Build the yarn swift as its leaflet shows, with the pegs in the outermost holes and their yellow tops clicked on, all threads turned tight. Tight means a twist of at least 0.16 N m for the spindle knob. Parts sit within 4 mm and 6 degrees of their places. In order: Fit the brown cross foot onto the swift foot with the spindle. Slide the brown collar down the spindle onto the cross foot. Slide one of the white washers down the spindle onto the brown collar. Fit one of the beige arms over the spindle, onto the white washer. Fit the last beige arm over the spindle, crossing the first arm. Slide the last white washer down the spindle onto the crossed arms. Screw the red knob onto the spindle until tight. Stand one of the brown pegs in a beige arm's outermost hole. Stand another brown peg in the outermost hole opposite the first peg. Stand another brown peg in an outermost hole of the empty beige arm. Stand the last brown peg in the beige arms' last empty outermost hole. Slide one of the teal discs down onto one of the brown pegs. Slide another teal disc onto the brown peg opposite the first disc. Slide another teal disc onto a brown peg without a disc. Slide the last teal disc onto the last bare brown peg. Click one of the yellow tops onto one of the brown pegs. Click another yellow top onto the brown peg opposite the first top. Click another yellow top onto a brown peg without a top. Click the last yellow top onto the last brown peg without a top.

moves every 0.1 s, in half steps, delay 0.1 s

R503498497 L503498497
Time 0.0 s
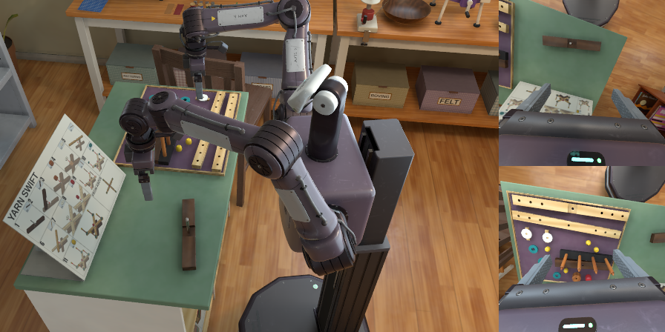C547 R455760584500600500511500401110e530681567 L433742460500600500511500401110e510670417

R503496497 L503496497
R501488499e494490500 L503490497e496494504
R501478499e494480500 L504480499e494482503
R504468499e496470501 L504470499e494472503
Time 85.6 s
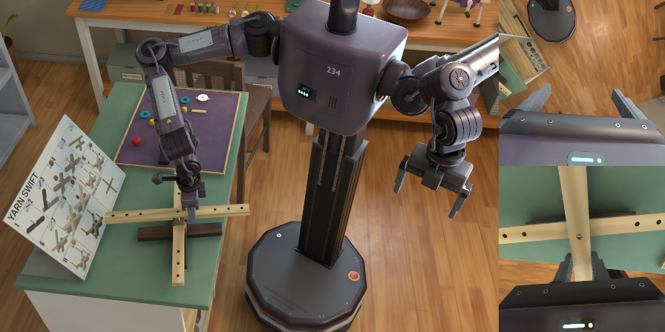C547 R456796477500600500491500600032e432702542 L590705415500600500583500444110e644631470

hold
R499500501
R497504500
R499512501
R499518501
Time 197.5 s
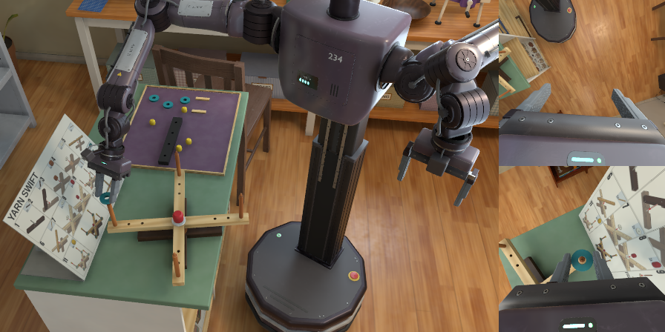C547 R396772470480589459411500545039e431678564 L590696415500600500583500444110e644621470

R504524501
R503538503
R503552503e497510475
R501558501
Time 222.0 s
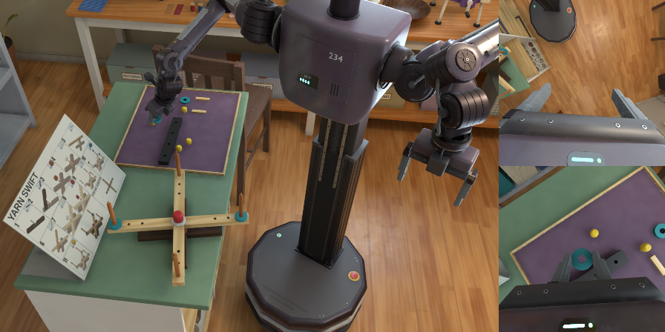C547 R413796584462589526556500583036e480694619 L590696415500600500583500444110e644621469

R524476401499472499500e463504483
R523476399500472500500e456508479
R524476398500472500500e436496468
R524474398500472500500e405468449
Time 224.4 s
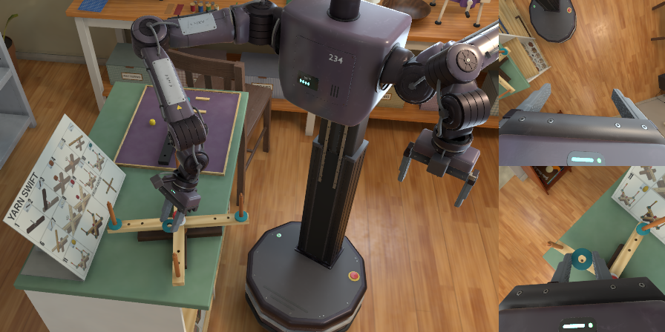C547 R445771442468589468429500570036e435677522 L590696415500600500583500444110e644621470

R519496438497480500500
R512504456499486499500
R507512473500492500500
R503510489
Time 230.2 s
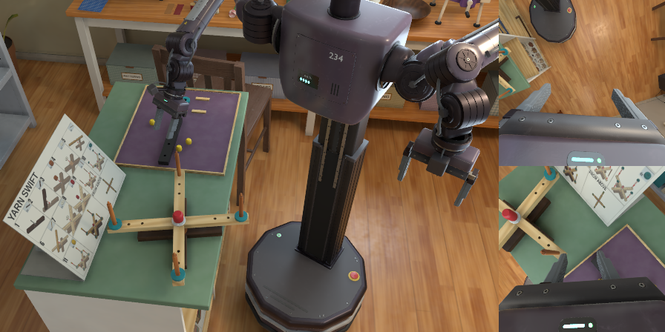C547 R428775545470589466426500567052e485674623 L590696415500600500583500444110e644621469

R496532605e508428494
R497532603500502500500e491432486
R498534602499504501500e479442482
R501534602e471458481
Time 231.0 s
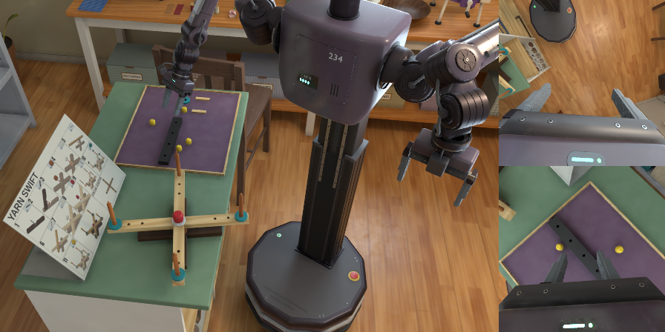C547 R428790592469589467428500569052e482659620 L590696415500600500583500444110e644621469

R507532602
R508532603501502501500e509536511
R508530600501502501500e526544517
R510530602e551558522
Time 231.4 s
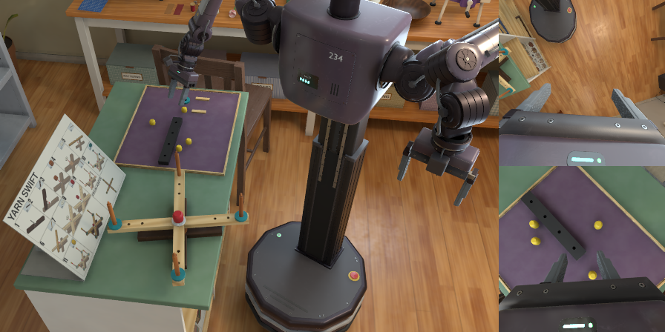C547 R429797614468589468429500571052e485667622 L590696415500600500583500444110e644621469

R511530597500504500500e562574522
R514528583e547568512
R512526568e525556503
R506524548e518550498
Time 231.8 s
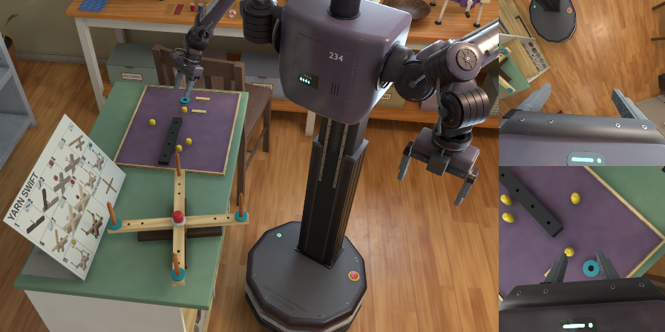C547 R432803632467589468430500572052e494678625 L590696416500600500583500444110e644621469

R505522530501502499500e510544498
R503514514
hold
hold
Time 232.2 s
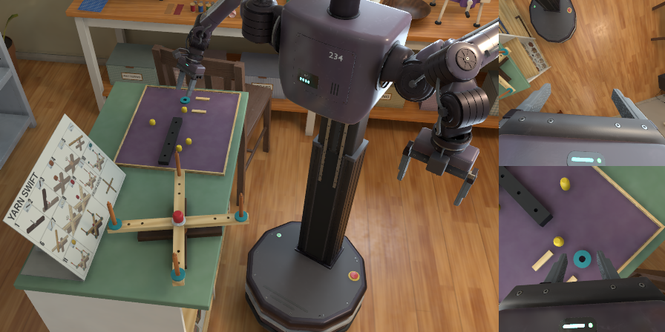C547 R432807637467589468431501572052e496687624 L590696415500600500583500444110e644621469

hold
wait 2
R503498497
hold
hold
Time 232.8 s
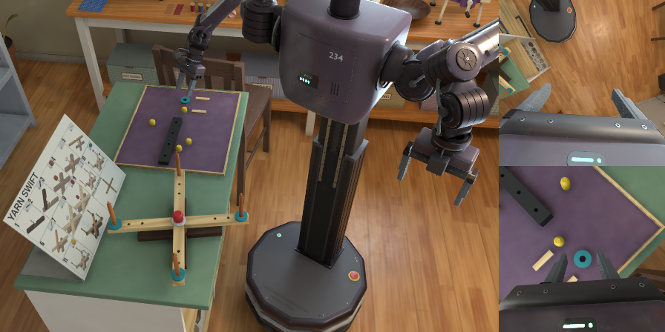C547 R433807637467589469431500572052e496687625 L590696415500600500583500444110e644621469

R501500499
hold
hold
R500508500
R500520500
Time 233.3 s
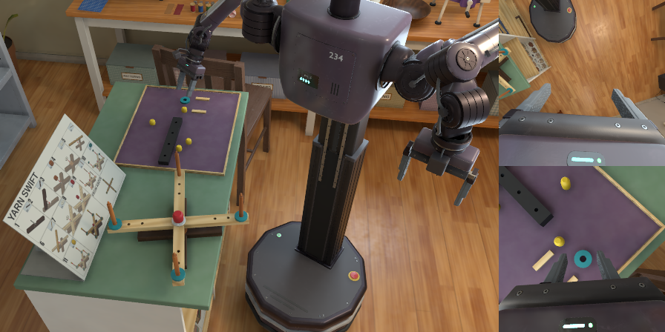C547 R433807637467589469431500572052e496688624 L590696415500600500583500444110e644621469

R499528499
R501532499
R503532500
R503526500
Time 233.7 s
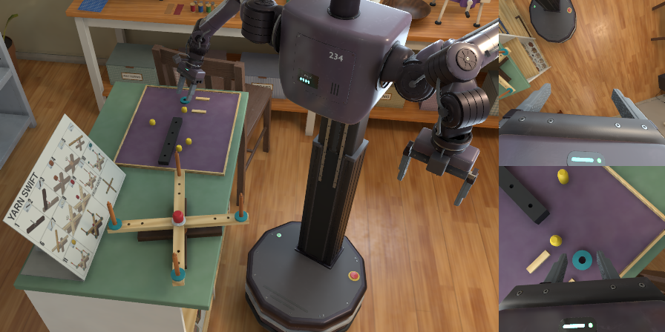C547 R432814637467589468431500572052e496696623 L590696415500600500583500444110e644621469

R501514499
hold
hold
R503498500501500501496
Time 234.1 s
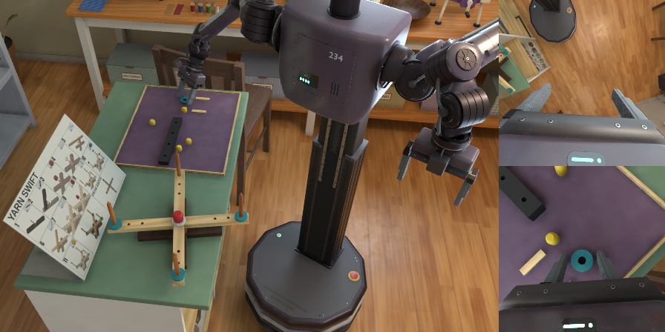C547 R432817637467589468431500572052e496699622 L590696415500600500583500444110e644621469

hold
hold
R500498500500500500496
hold
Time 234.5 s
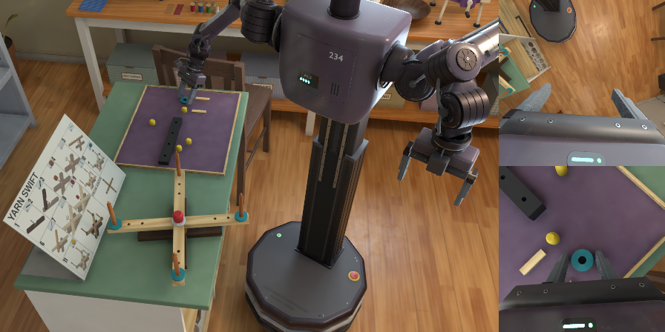C547 R432817637467589469431500572044e496699622 L590696415500600500583500444110e644621469

R501498499500500500496
hold
R503498500500500500496
hold
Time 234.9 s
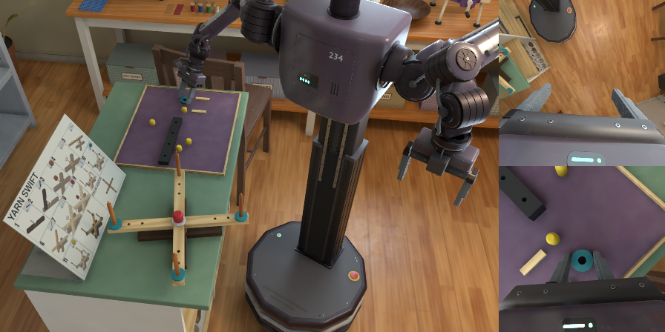C547 R432817637467589469431500572039e496699622 L590696415500600500583500444110e644621469

hold
hold
hold
R500492500
R501480496
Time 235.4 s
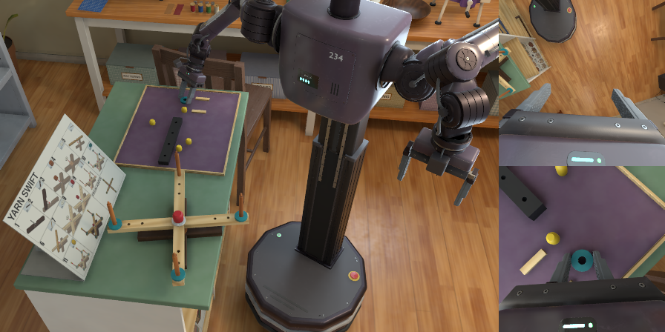C547 R432817637467589469431500572039e496699622 L590696415500600500583500444110e644621469

R504454476500498500500e530464512
R505434452499494501500e537444517
R508438426499490501500e523430514
R509454405500488500500e504434510
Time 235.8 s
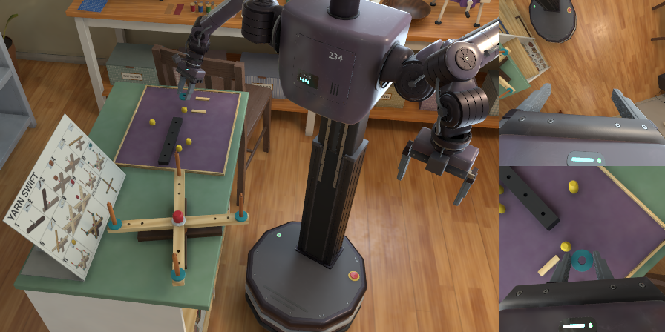C547 R433805627468589468428500569039e502686625 L590696415500600500583500444110e644621469

R509462399500486500500e497438503
R507462401497486500500e483438500
R507462401497486500500e466434495
R509464399500486500500e452432489
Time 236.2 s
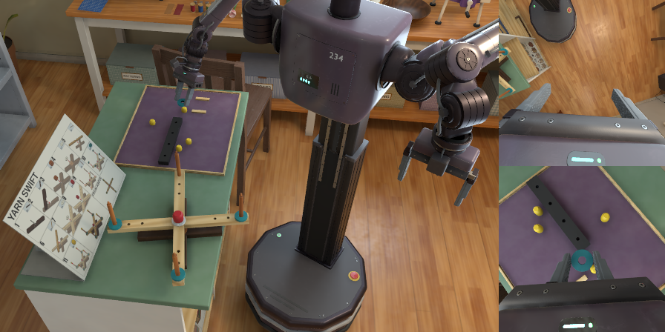C547 R434797608471589465422500563039e501676625 L590696415500600500583500444110e644621469

R510464401500488500500e446434484
R510462401499488501500e439438477
R510462401499486501500e435444470
R510464401499486499500e439452468
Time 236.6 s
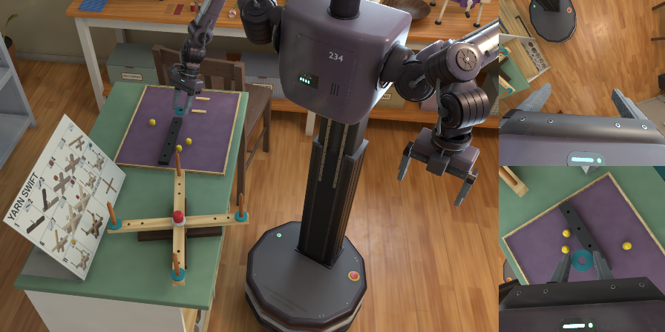C547 R436788583475589462415499553039e485658620 L590696415500600500583500444110e644621469

R510464401499488499500e460468475
R510462401500488500500e480482486
R509462402500486500500e486492492
R510462404499486501500e484498493
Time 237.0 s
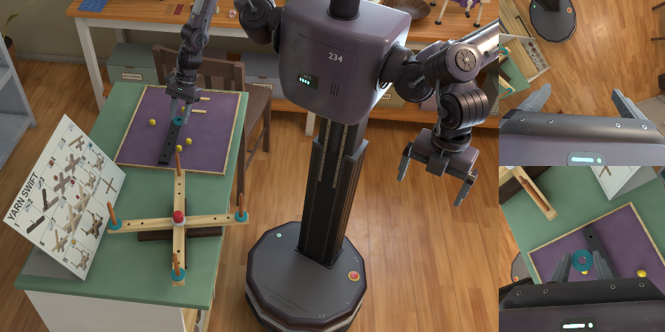C547 R437780560480589460411500545039e478653616 L590696415500600500583500444110e644621469

R510462404499488501500e482506493
R510464404500488500500e474512492
R510468404500486500500e466520489
R509472408500486500500e459526488
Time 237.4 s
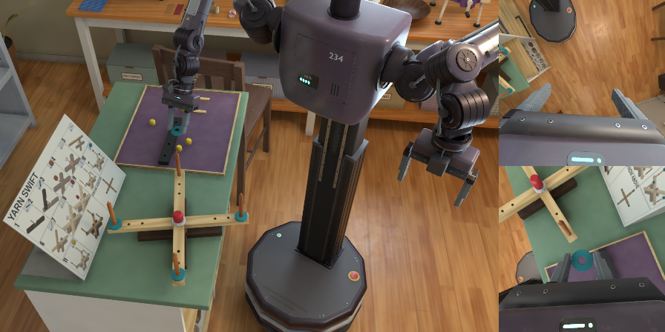C547 R439773538484589458407500535039e473655615 L590696415500600500583500444110e644621469

R508482421500490500500
R508494435500492500500
R505506455497494500500
R503512472497496500500
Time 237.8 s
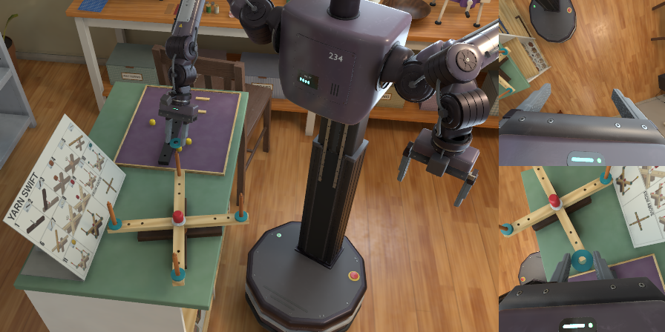C547 R440771523487589456404500529039e463661611 L590696415500600500583500444110e644621469

R503508486500498500500
hold
hold
hold
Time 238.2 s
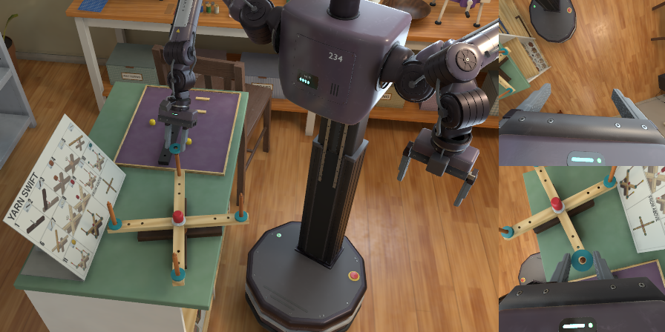C547 R440772522487589456404500528039e461663610 L590696415500600500583500444110e644621469

hold
hold
R503500503
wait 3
R501504501
R501510501
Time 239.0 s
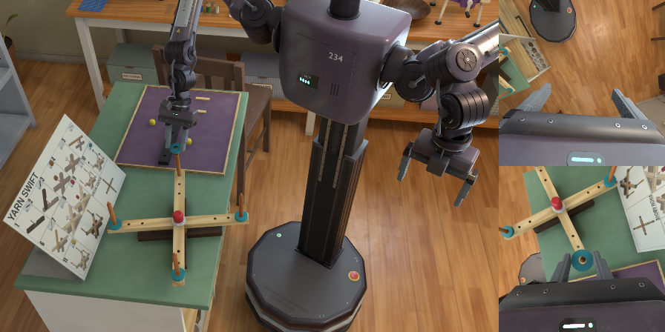C547 R440773522487589456404500528039e461663609 L590696415500600500583500444110e644621469

R501524501
R501540501
R503552503
R501558501
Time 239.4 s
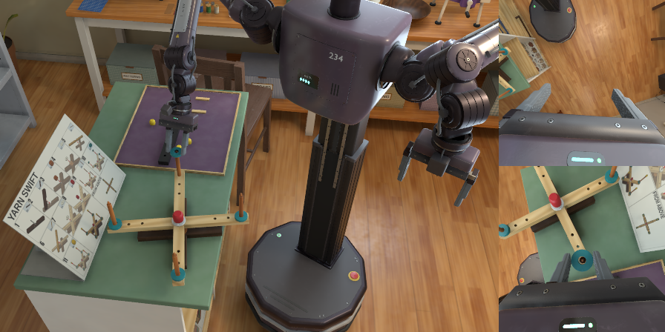C547 R440780522487589456404500528039e455666606 L590696415500600500583500444110e644621469

R501560501
R503562503
R501562501
R501558501
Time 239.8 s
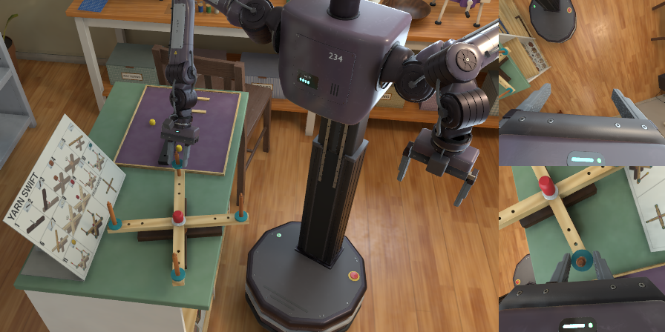C547 R440794522487589456404500528039e447673599 L590696415500600500583500444110e644621469

R501542501
R503522503500500500513
R504508501
hold
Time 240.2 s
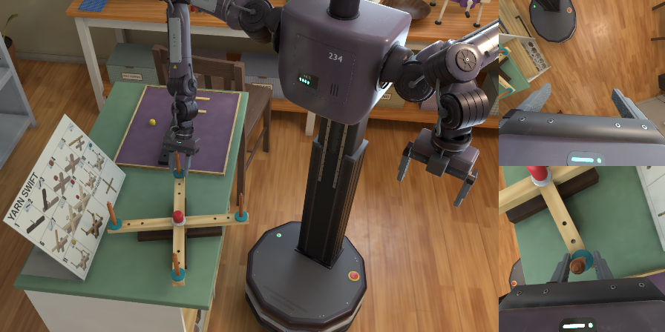C547 R440802522487589456404500528039e444677595 L590696415500600500583500444110e644621469

hold
hold
R500498500
hold
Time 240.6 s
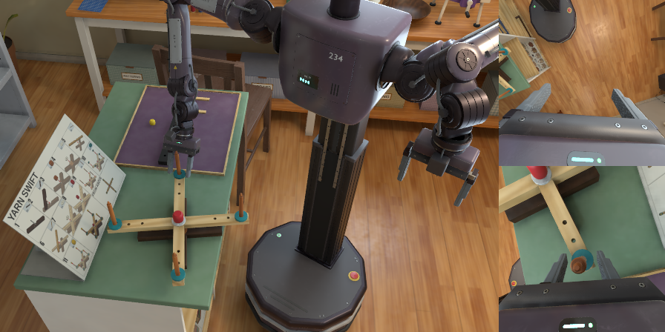C547 R440802522487589456404500528052e444677595 L590696415500600500583500444110e644621469

hold
hold
R501462501
R501426501e537462545
R503416503
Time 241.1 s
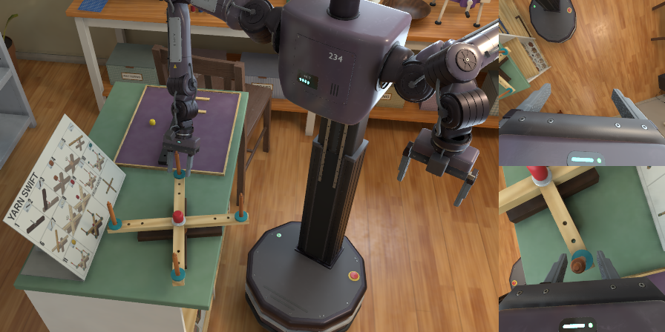C547 R440797522487589456404500528052e449673600 L590696415500600500583500444110e644621469

R504416501
R503416500
R499420504501502501500
R481442529507508499500
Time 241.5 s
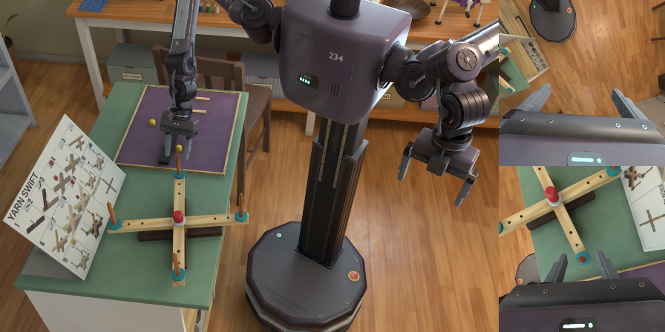C547 R440778522487589456404500529052e459664609 L590696415500600500583500444110e644621469

R461468557514516494496e534484519
R454502575518522493500
R460534587520524491500
R471556592520524491500
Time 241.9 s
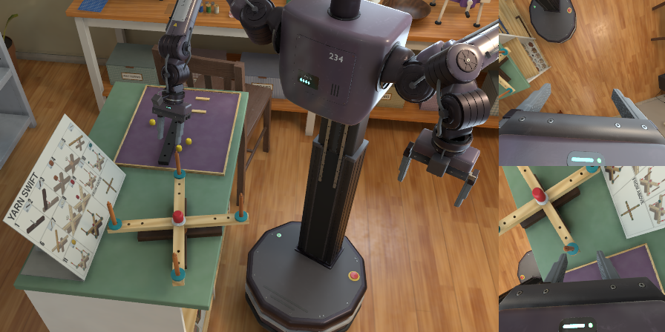C547 R432774535486594468409500541048e464661611 L590696415500600500583500444110e644621469

R484562591520522491496
R500562589517522491500
R515562588515522490496e487512493
R531562586517522488500e486514495
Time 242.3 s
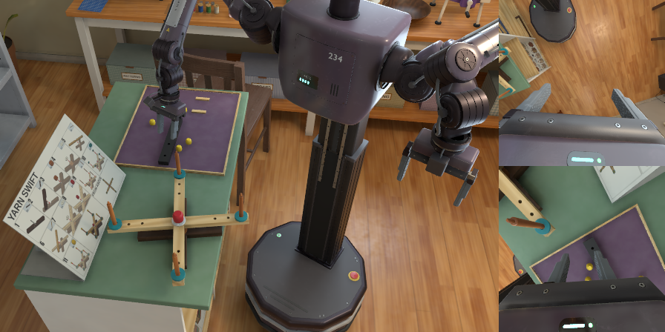C547 R430788555489598484417500556040e460662609 L590696415500600500583500444110e644621469

R539560580517522488496e482514490
R543556570515520490500
R542552558513516490500
R533544541508512494500
